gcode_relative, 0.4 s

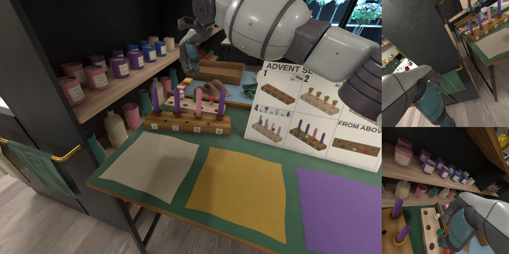R 954 54 214, 4 -7 -100, 85 52 0, 44, tips 22 26 153, 30 90 155, 5 91 154. L 409 599 154, 0 0 -100, -100 0 0, 119, tips 21 13 152, 30 -130 154, 6 -130 154. Base. Head 4 37. Camera 264 6 446, 80 6 -60, 7 -100 0

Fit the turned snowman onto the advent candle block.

T1 G91 G1 X59.4 Y35.9 Z-21.5 A-3.3 B-2.0 C0.2 S44.8
